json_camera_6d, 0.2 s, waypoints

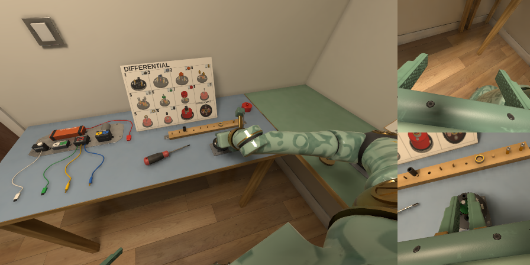R 98 12 606, -21 -6 98, 96 -18 19, 14. L -211 413 471, 45 -15 88, 88 27 -40, 110. Base. Camera 1323, 0 -71 -71
{"right": {"position": [0.098, 0.012, 0.606], "rotation": [-0.163, -0.982, -0.094, 0.965, -0.179, 0.193], "gripper": 0.014}, "left": {"position": [-0.211, 0.413, 0.471], "rotation": [0.181, -0.949, -0.257, 0.876, 0.275, -0.397], "gripper": 0.110}, "base": [0.000, 0.000, 0.000]}

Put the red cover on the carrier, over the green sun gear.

{"right": {"position": [0.098, 0.006, 0.601], "rotation": [-0.162, -0.982, -0.094, 0.965, -0.178, 0.192], "gripper": 0.014}, "left": {"position": [-0.212, 0.413, 0.471], "rotation": [0.182, -0.949, -0.257, 0.876, 0.275, -0.397], "gripper": 0.110}, "base": [0.000, 0.000, 0.000]}
